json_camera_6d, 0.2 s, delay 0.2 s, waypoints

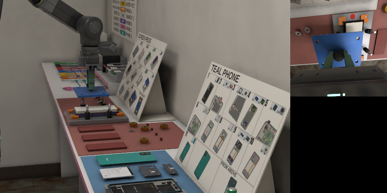R -205 -40 1824, -2 97 23, 26 23 -94, 29. Base. Camera 498, 1 -97 -23
{"arm": {"position": [-0.205, -0.040, 1.824], "rotation": [0.965, -0.046, 0.259, 0.263, 0.228, -0.938], "gripper": 0.029}, "base": [0.000, 0.000, 0.000]}

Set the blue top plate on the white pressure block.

{"arm": {"position": [-0.181, -0.021, 1.772], "rotation": [0.965, -0.049, 0.259, 0.263, 0.227, -0.938], "gripper": 0.001}, "base": [0.000, 0.001, 0.000]}
